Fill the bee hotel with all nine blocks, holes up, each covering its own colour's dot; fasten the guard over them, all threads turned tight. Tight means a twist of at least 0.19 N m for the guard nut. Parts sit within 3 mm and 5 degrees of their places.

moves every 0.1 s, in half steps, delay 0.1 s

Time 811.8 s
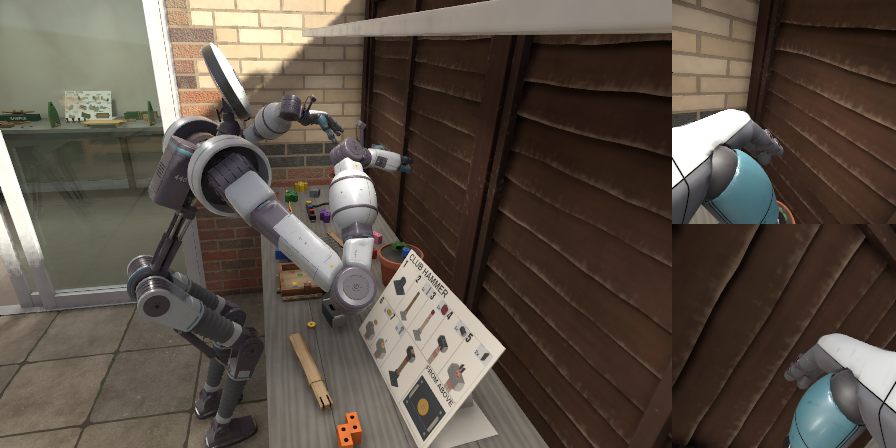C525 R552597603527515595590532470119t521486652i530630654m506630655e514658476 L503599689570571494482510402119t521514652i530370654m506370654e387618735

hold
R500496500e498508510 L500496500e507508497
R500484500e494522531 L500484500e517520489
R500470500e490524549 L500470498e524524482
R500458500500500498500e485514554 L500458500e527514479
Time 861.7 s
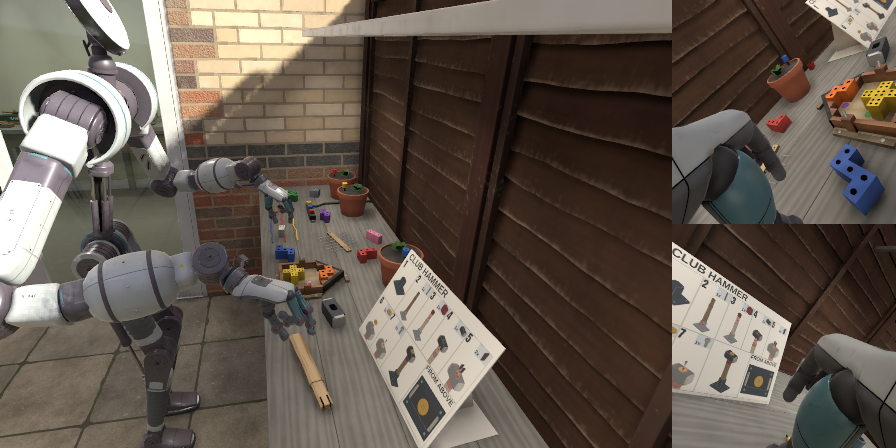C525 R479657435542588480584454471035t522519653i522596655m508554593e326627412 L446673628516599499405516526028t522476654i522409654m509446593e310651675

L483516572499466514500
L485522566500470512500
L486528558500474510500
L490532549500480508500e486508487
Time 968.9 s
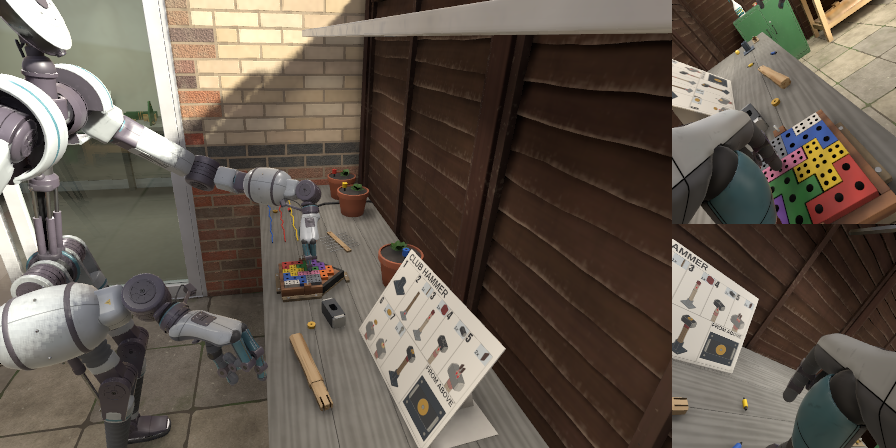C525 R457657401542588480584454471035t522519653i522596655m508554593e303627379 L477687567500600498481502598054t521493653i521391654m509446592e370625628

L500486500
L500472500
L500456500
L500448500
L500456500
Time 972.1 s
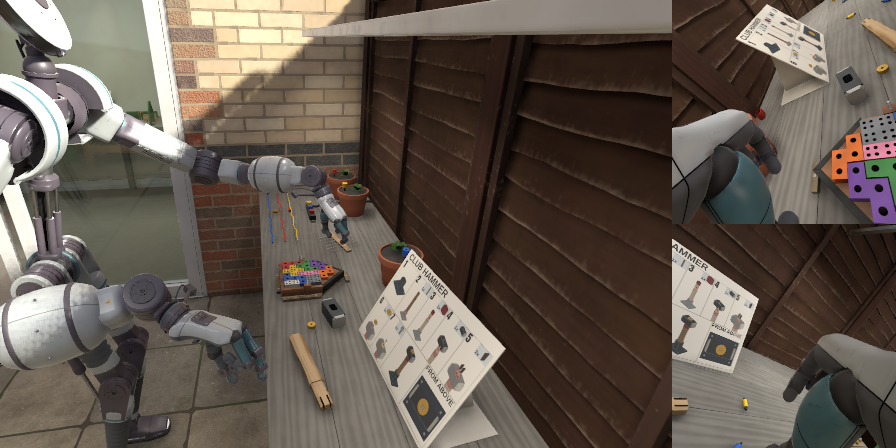C525 R457657401542588480584454471035t522519653i522596655m508554593e303627379 L505673583513599501430508571029t525476634i524407638m509446593e373620630

L535502548496460489500t500496499i501504498
L531502551496462491500t500499500i501503500
L528500555495462493500t500501500i500503500
L521502557495460495500t500498500
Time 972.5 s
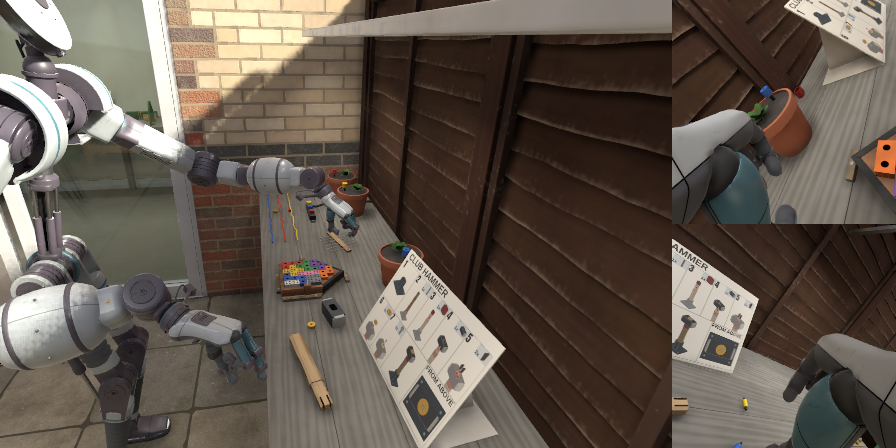C525 R457657401542588480584454471035t522519653i522596655m508554593e303627379 L512673593518598502414515549022t524472633i525413636m509446593e371622631

L516504560494460499500t500499499i500502499
L510506561494460501500t500496499i500504498m500500498
L506508562493460503500t500499500i500500499m500500501
L500510561495462503500t500499500i500501500m499500500
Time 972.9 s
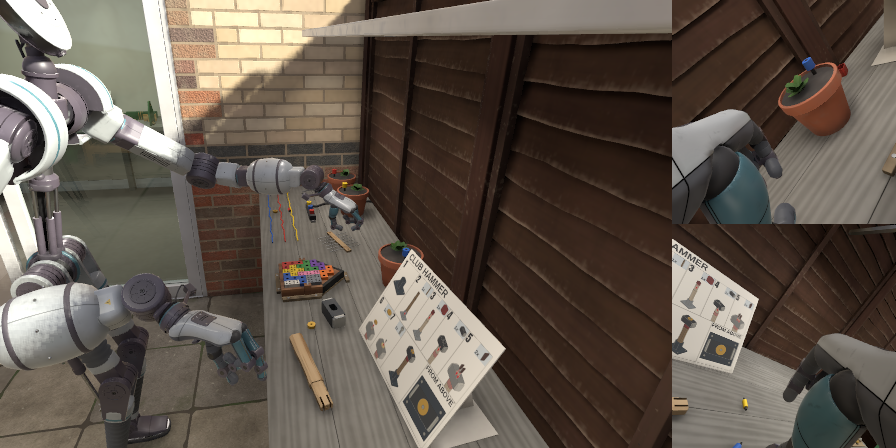C525 R457657401542588480584454471035t522519653i522596655m508554593e303627379 L515674605516599502404516522018t524469633i526416634m509446592e369624631

L498512561495462505500t500500501i500498501m500500501
L494514560495462507500
L491518557494460509500e498502502
L487520555496462509500
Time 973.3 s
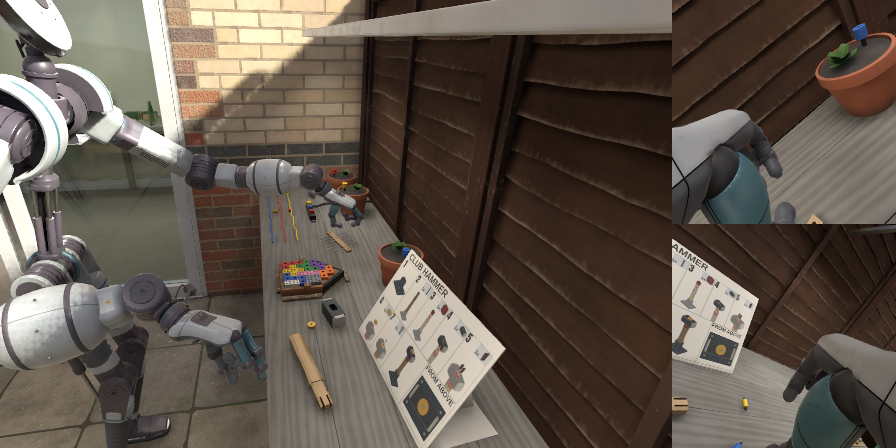C525 R457657401542588480584454471035t522519653i522596655m508554593e303627379 L513677618511599501401511495018t524469634i526414635m509446593e368625631

L485520554498462510500
L483522552498462510500
L482524549498462510500
L483530545498466508500
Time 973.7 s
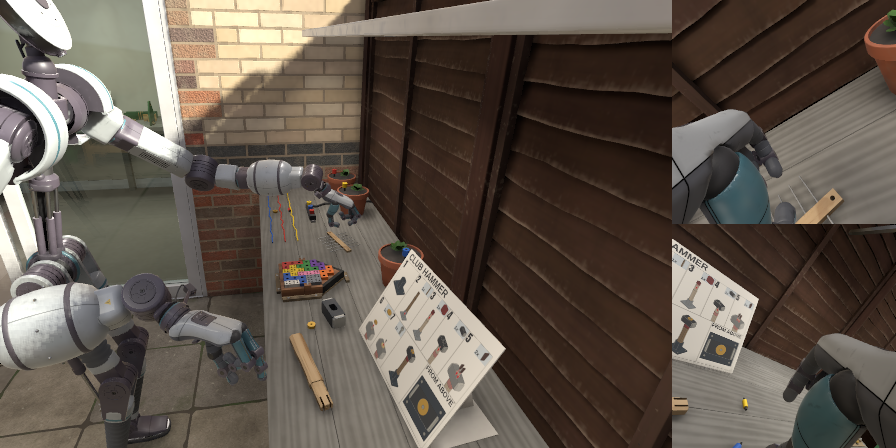C525 R457657401542588480584454471035t522519653i522596655m508554593e303627379 L510682628504600500405504469018t524469634i526414635m509446593e368626630

L483534542501472506500
L485536534501480504500
L489536524502486502500
L493532515500492502500
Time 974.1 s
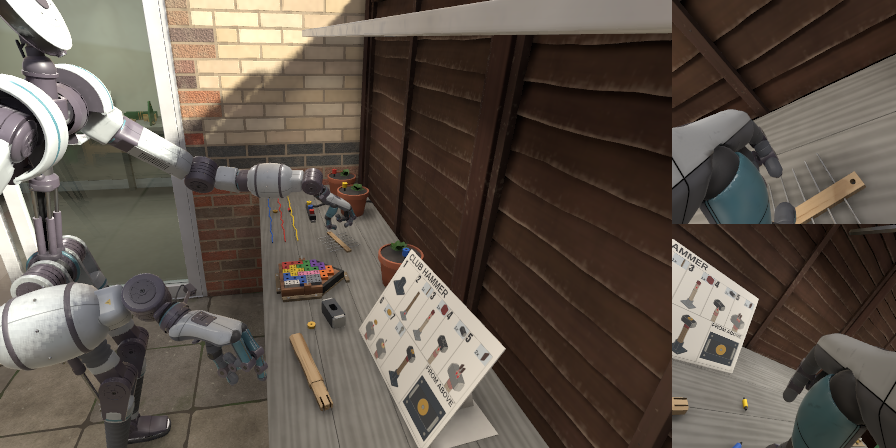C525 R457657401542588480584454471035t522519653i522596655m508554593e303627379 L507689636500600500411500454018t524469634i526414635m509446593e368627629

L497522505
L497510504
L498504500502500500500
hold
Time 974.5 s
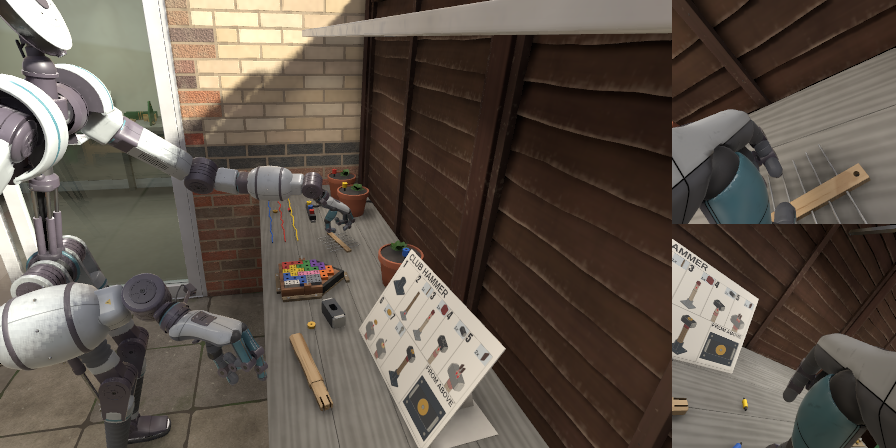C525 R457657401542588480584454471035t522519653i522596655m508554593e303627379 L506692637500600500412500453018t524469634i526414635m509446593e368627628

hold
L500506500
L500514500
L500524502500502500500
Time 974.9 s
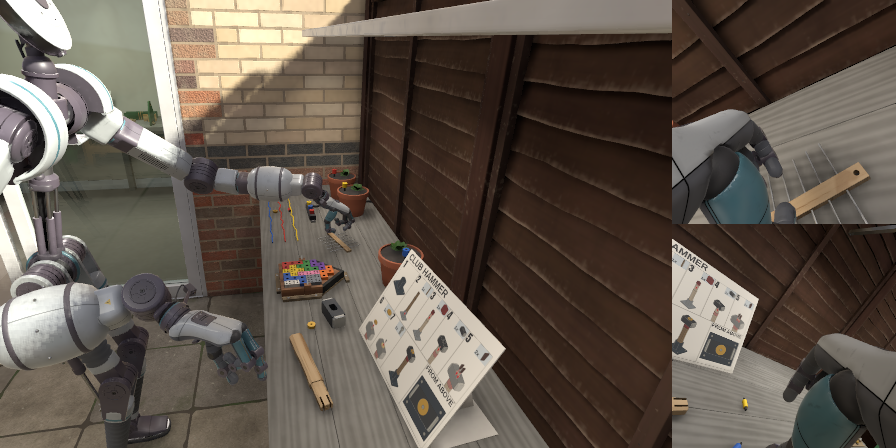C525 R457657401542588480584454471035t522519653i522596655m508554593e303627379 L506693636500600500412500453018t524469634i526414635m509446593e368628628

L500532502
L500538502500504500500
L498538500
L500534500
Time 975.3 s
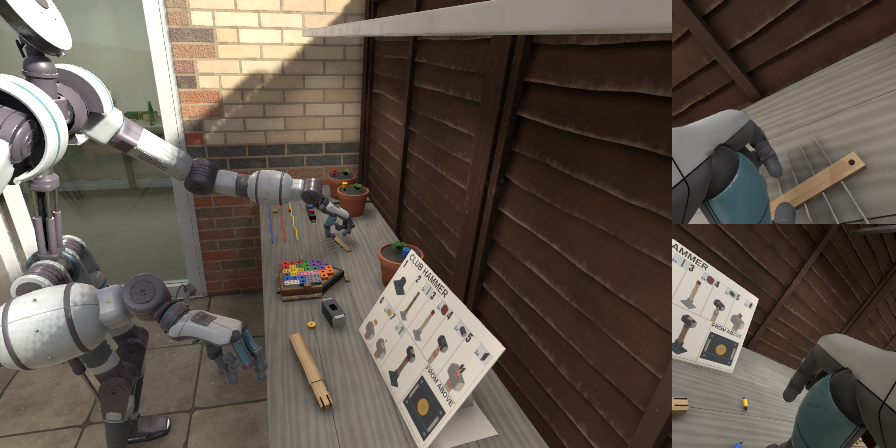C525 R457657401542588480584454471035t522519653i522596655m508554593e303627379 L506700637499600500411500455018t524469634i526414635m509446593e369628626

L500528500
L500520500
L500512502
L500508500
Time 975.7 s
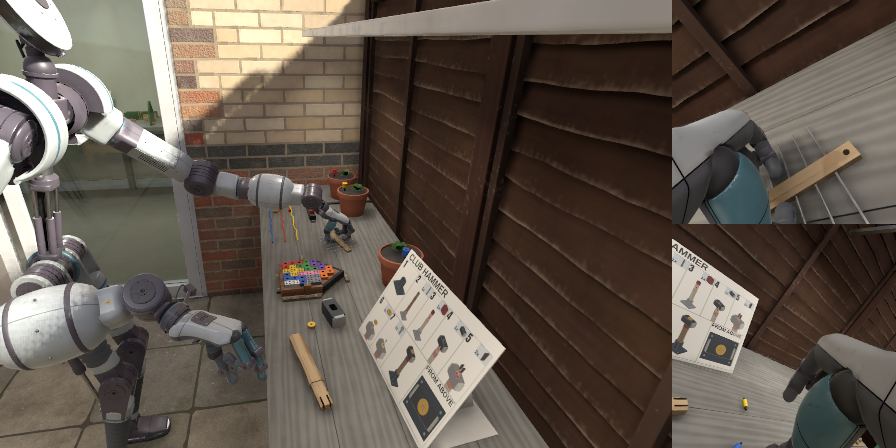C525 R457657401542588480584454471035t522519653i522596655m508554593e303627379 L506705637500600500411500455018t524469634i526414635m509446593e369629624

hold
hold
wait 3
L500502500
L500504500
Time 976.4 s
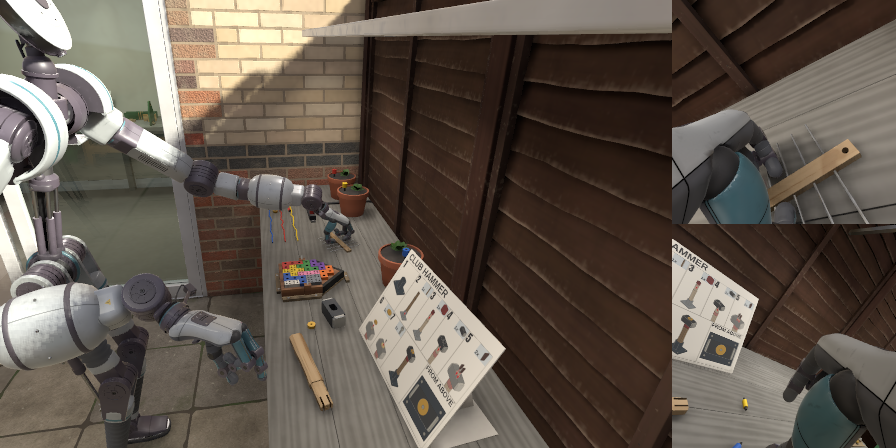C525 R457657401542588480584454471035t522519653i522596655m508554593e303627379 L506705637500600500411500455018t524469634i526414635m509446593e369629624

Lt500496499i500503500
Lt500495499i500505500
Lt500495500
Li501505500
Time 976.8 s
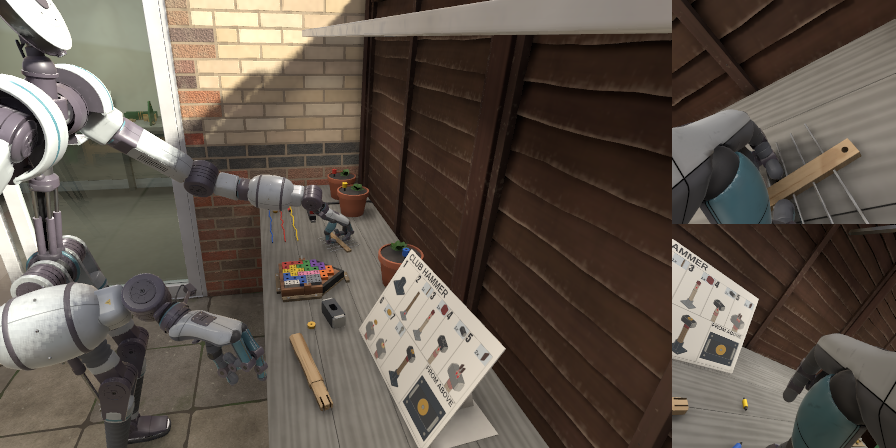C525 R457657401542588480584454471035t522519653i522596655m508554593e303627379 L506706637500600500411500455012t524465633i526419635m509446593e370629624

Li501505500
Lt500499500i501505500
Lt500498500i500505500
Lt500501500i500501500
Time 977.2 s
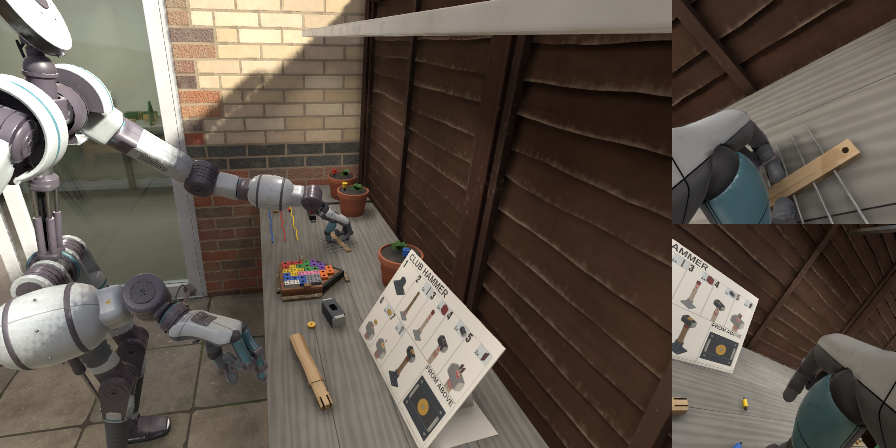C525 R457657401542588480584454471035t522519653i522596655m508554593e303627379 L506705637500600500411500455008t524463634i527424635m509446593e370629624

L500502500t500499499i500501499m500500498
Lt500497498i500503498m500501496
L500502500
L500502500t501495499i501505499m500500496
Lm500500496
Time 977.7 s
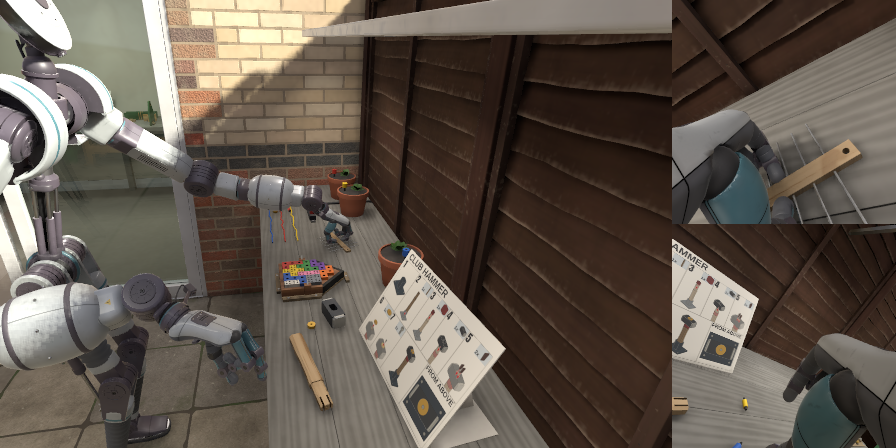C525 R457657401542588480584454471035t522519653i522596655m508554593e303627379 L506706637500600500411500455007t524463633i527424635m509446589e370629624

L500504500m500500496
Lt500495498m500500496
Lm500500496
hold
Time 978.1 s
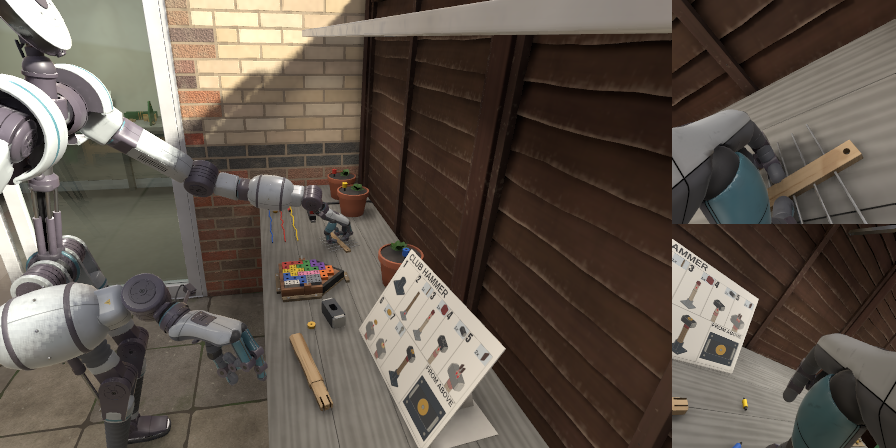C525 R457657401542588480584454471035t522519653i522596655m508554593e303627379 L506706637500600500411500455006t524462633i527425635m509446584e370629624

Lm500500497
hold
Lm500499498
hold
L500494500m500498499
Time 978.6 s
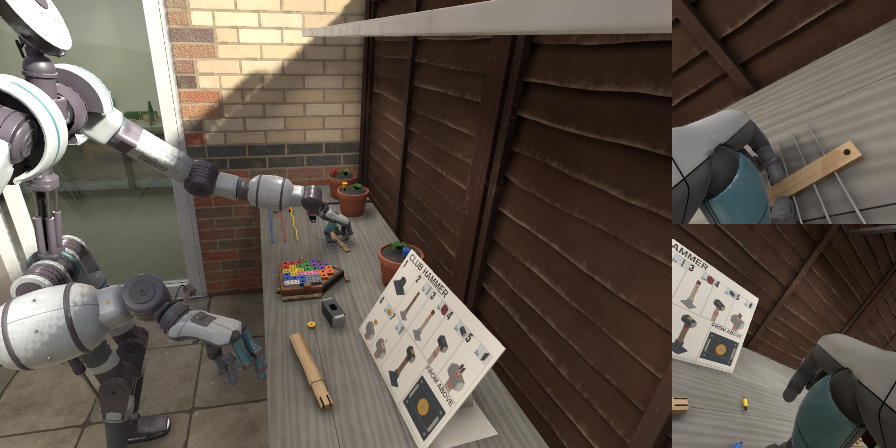C525 R457657401542588480584454471035t522519653i522596655m508554593e303627379 L506706637500600500411500455007t524462633i527425635m509445580e370629624

L500484500
L500462498
L499438496498502498500
L494420489499502496500
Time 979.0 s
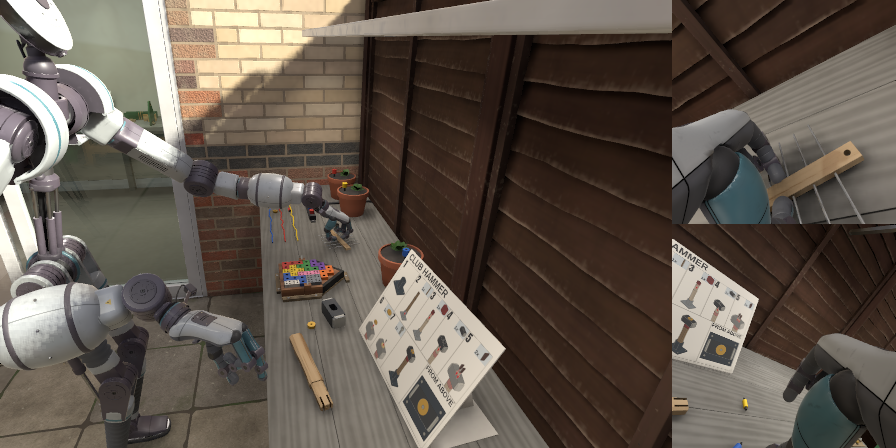C525 R457657401542588480584454471035t522519653i522596655m508554593e303627379 L506699636500600500411500455008t524462633i527425635m509444579e368629626

L486410477502504492500
L480406457502506488500
L473414442501508484500
L468428424502510482500e449526522
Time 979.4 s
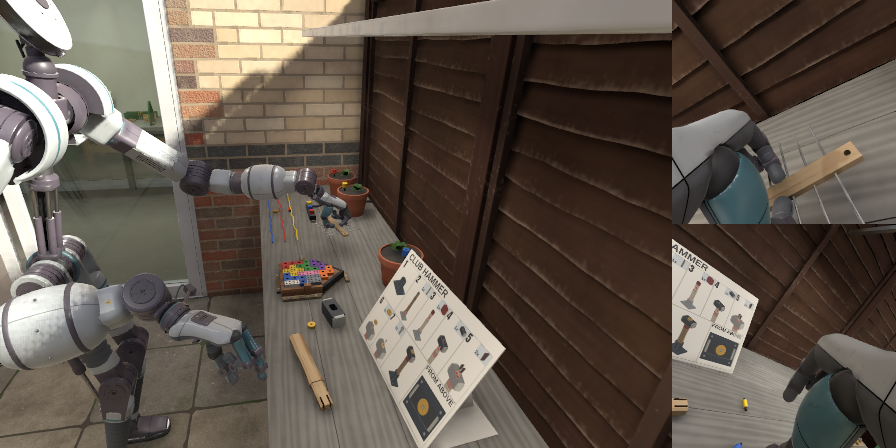C525 R457657401542588480584454471035t522519653i522596655m508554593e303627379 L503680629509600501409509459008t524462633i527425636m509444579e359632632

L464440415504510482500
L462450407504510482500
L459464402501510484500
L459476398502510490500
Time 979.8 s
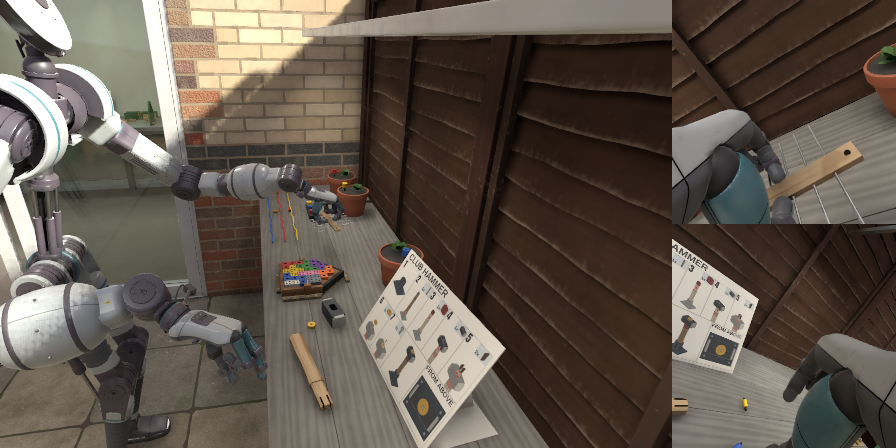C525 R457657401542588480584454471035t522519653i522596655m508554593e303627379 L495670611522598502409521465007t524462633i527425636m509444579e350639633

L460486396503510496500
L462494396502510502500e494518478
L462504396500510508500e503512476
L463510399499510514500e513510468
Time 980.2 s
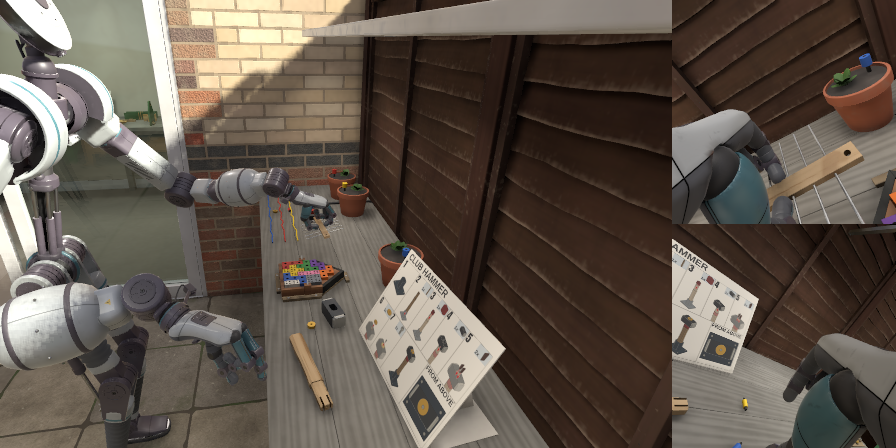C525 R457657401542588480584454471035t522519653i522596655m508554593e303627379 L487668590522598503407522472007t524462633i527425636m509444579e347643628

L464516397498510520500e520510461
L465528401500510522500e523510458
L466538403500510522500e521510455
L472544417498508518500t502496499i501505498e515510458
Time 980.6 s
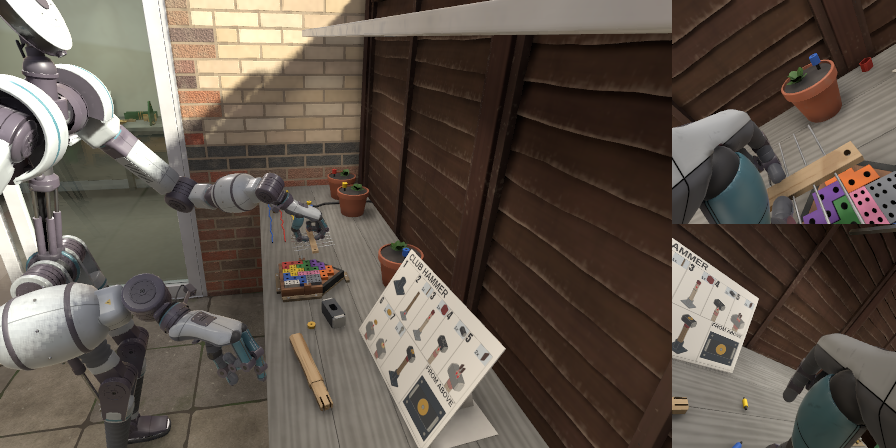C525 R457657401542588480584454471035t522519653i522596655m508554593e303627379 L479673569508600501403509478007t524462633i527425636m509444579e351646620

L477550434497506514500
L481554451498504510500
L488550469499504506500
L493538482499502504500
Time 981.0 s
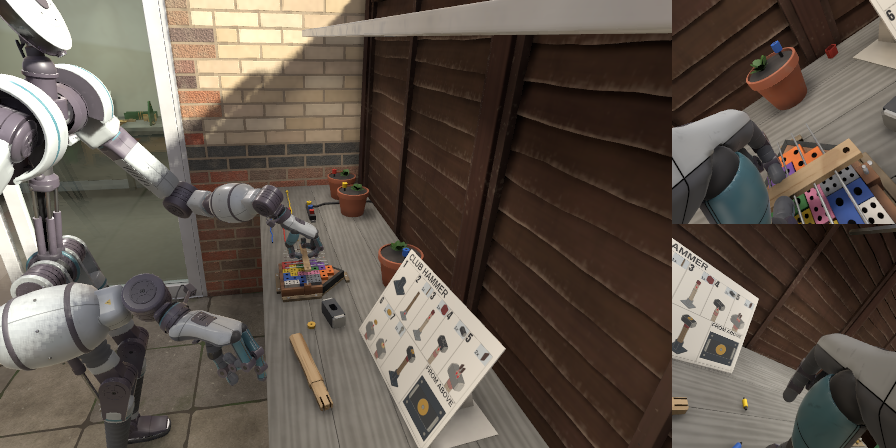C525 R457657401542588480584454471035t522519653i522596655m508554593e303627379 L475683558501600500402501482008t525463633i527425635m509444579e351648614

L497528493
L500516498
hold
hold
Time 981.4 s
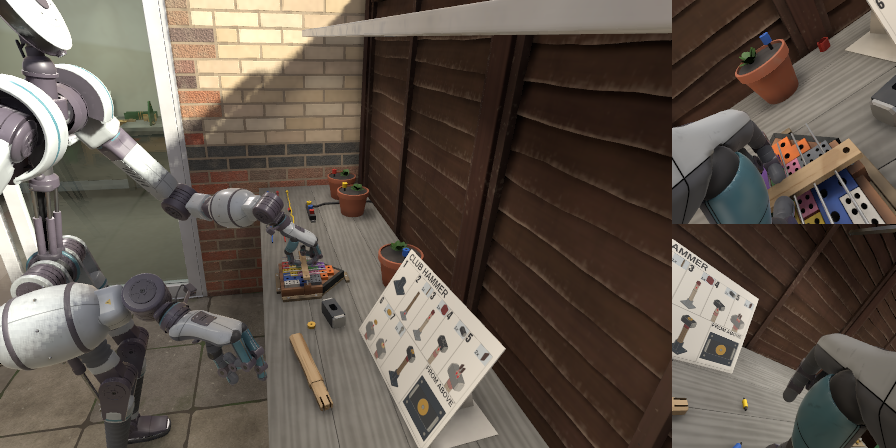C525 R457657401542588480584454471035t522519653i522596655m508554593e303627379 L474688557500600500402500482008t525463633i527425635m509444579e350649612

hold
hold
hold
L500500502
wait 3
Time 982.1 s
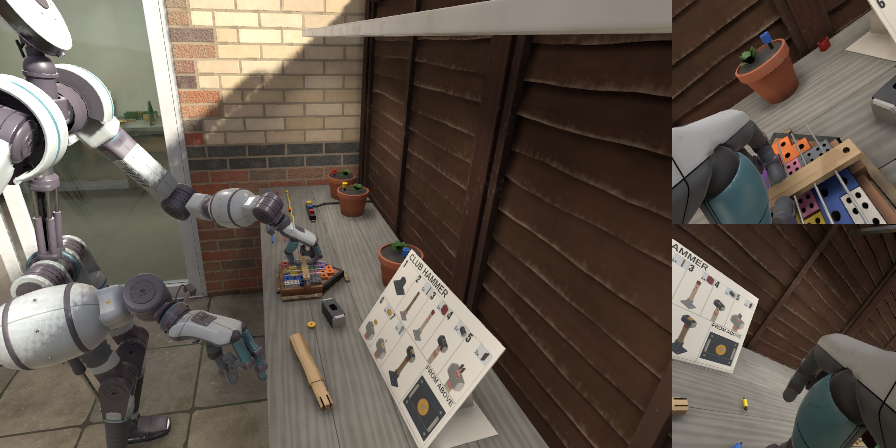C525 R457657401542588480584454471035t522519653i522596655m508554593e303627379 L474687558500600500402500482008t525463633i527425635m509444579e350649612

L502502498502500500500
L504504499504498501500
L504504499
L502502498502498498500
hold
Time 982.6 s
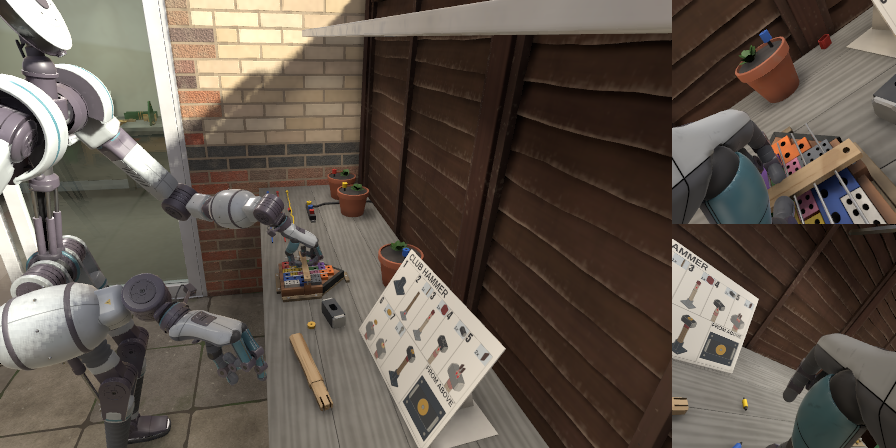C525 R457657401542588480584454471035t522519653i522596655m508554593e303627379 L475688558500600502402500481008t525463633i527425635m509444579e351649611

hold
hold
hold
L500500502
hold
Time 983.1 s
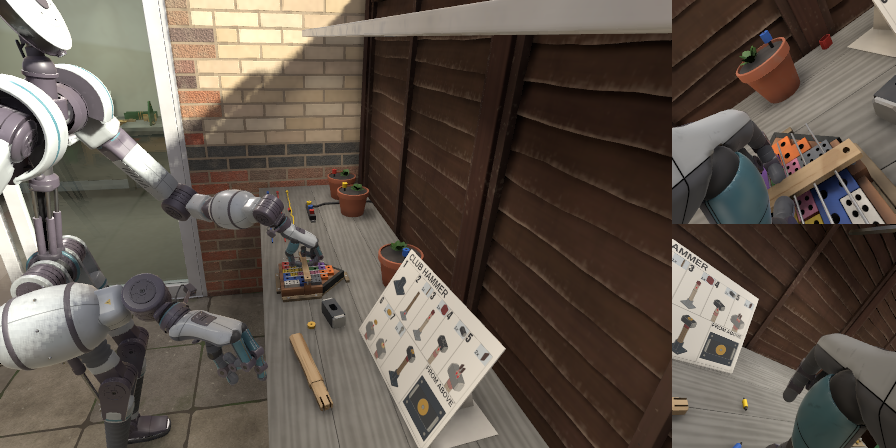C525 R457657401542588480584454471035t522519653i522596655m508554593e303627379 L475688558500600502402501481008t525463633i527425635m509444579e351649611

L500502502
L500504500
L500504500
L500506498
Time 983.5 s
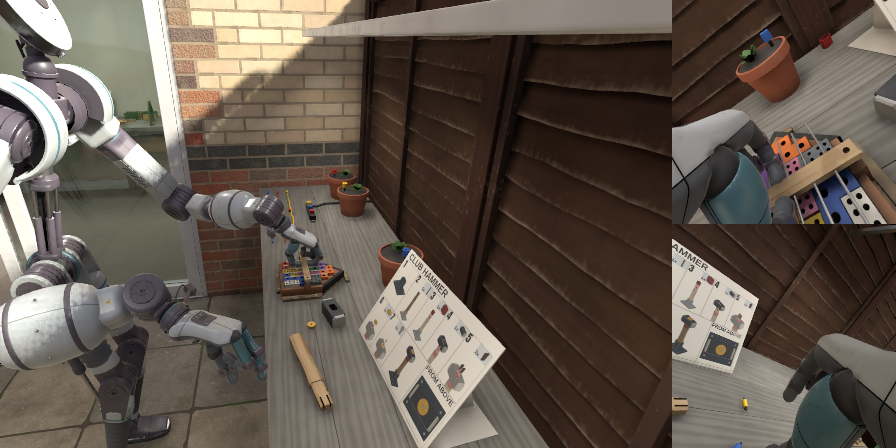C525 R457657401542588480584454471035t522519653i522596655m508554593e303627379 L475689558500600502402501481008t525463633i527425635m509444579e351649611

L500508500
L500510500
L500510500
L500512500
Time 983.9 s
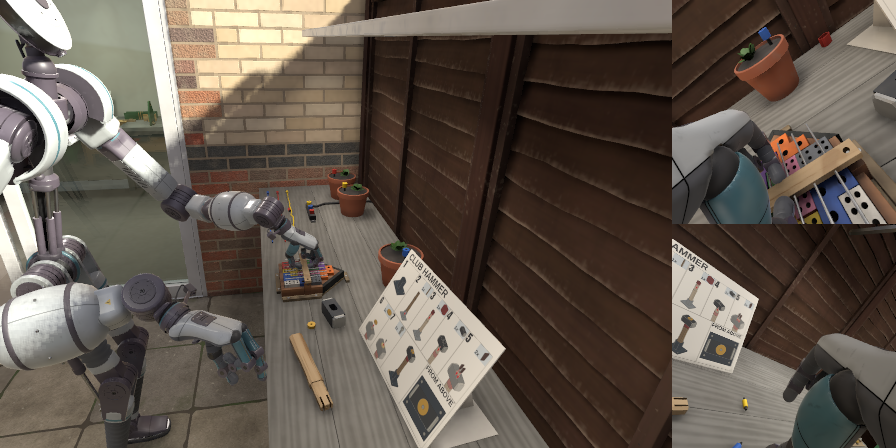C525 R457657401542588480584454471035t522519653i522596655m508554593e303627379 L475691558501600502402501481008t525463633i527425635m509444579e350650611

L500512500
L500508500
L500506500
hold
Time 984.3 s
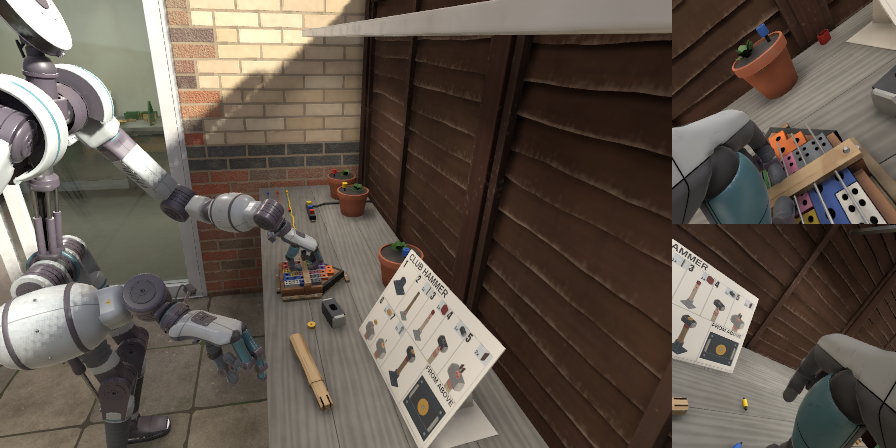C525 R457657401542588480584454471035t522519653i522596655m508554593e303627379 L475693558500600502402501481008t525463633i527425635m509444579e350650611

L500504500
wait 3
Lt500498500i500502499
Lt500500501i500501500
Lt500501500i500499500
hold
Lt500501500i500499500
Lt500501500i500499500
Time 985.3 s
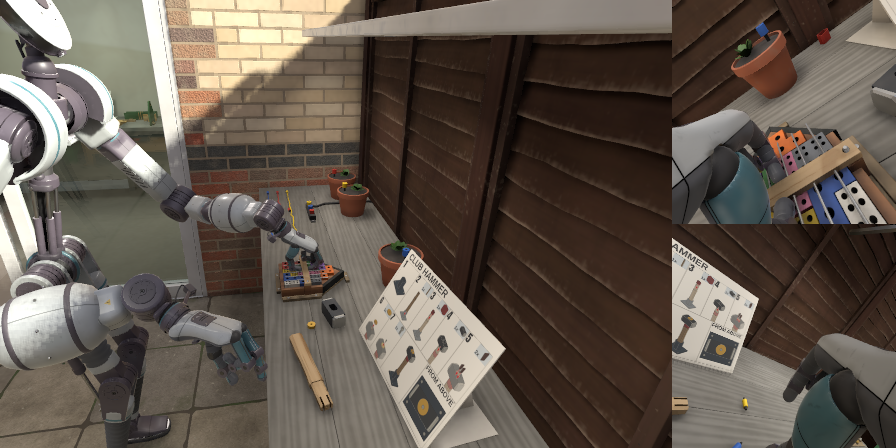C525 R457657401542588480584454471035t522519653i522596655m508554593e303627379 L475693558500600502402501481010t525464634i527424635m509444579e350650611

Lt500506501i499494500m500500501
Lt500506500i499491500m500501506
Lt500503500i499491500m500502509
Lt499500499i498494500m500502509
